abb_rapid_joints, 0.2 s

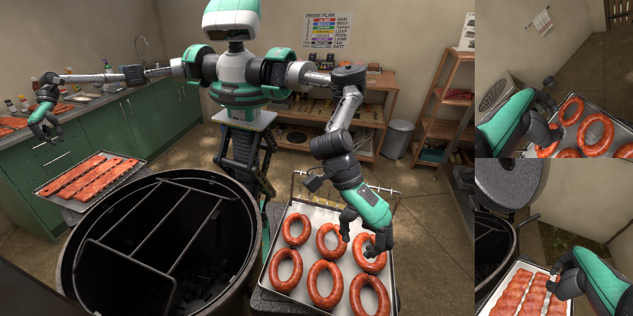R joints 85 50 -64 50 96 -67 -3, 646 -378 1182, -1 35 -94, 100 8 1, 3, tips 15 33 124, 16 60 125, 6 44 74, -10 40 66, -21 39 59. L joints 108 66 -114 67 63 -76 84, 527 612 1118, 5 -1 -100, -20 -98 0, 31, tips 15 -23 124, 24 -70 125, 6 -69 125, -10 -41 66, -21 -39 60. Torso joints 379. Base. Camera 914 585 1566, -68 -47 -56, -53 85 -6
T_ROB_R: MoveAbsJ [84.6,49.5,-64.0,49.9,95.6,-67.1,-2.6], vmax, fine, tool0;
T_ROB_R: g_MoveTo 3.4;
T_ROB_R: Set_thumb [14.7,33.3,124.4];
T_ROB_R: Set_index [15.6,59.9,125.2];
T_ROB_R: Set_middle [6.2,43.6,74.0];
T_ROB_R: Set_ring [-9.7,39.9,66.3];
T_ROB_R: Set_little [-21.4,39.1,59.5];
T_ROB_L: MoveAbsJ [108.3,66.4,-113.7,66.9,63.0,-76.3,83.8], vmax, fine, tool0;
T_ROB_L: g_MoveTo 31.3;
T_ROB_L: Set_thumb [14.9,-23.4,124.5];
T_ROB_L: Set_index [23.7,-70.2,125.5];
T_ROB_L: Set_middle [6.0,-69.3,125.3];
T_ROB_L: Set_ring [-9.9,-40.5,66.4];
T_ROB_L: Set_little [-21.4,-39.1,59.8];
Set_torso [378.6];
Set_base [0.0,0.0,0.0];

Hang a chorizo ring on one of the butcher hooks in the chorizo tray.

T_ROB_R: MoveAbsJ [84.9,49.4,-64.3,49.9,94.9,-66.9,-1.9], vmax, fine, tool0;
T_ROB_R: g_MoveTo 4.6;
T_ROB_R: Set_thumb [14.7,32.7,124.7];
T_ROB_R: Set_index [15.2,61.1,125.5];
T_ROB_R: Set_middle [6.2,43.7,74.4];
T_ROB_R: Set_ring [-10.3,40.0,65.8];
T_ROB_R: Set_little [-21.2,39.1,59.7];
T_ROB_L: MoveAbsJ [103.4,65.8,-113.8,62.9,62.8,-71.4,85.1], vmax, fine, tool0;
T_ROB_L: g_MoveTo 31.5;
T_ROB_L: Set_thumb [15.3,-23.1,124.3];
T_ROB_L: Set_index [23.7,-69.5,125.6];
T_ROB_L: Set_middle [6.0,-69.5,125.3];
T_ROB_L: Set_ring [-10.0,-40.8,66.4];
T_ROB_L: Set_little [-21.4,-38.6,59.2];
Set_base [0.2,0.2,0.0];
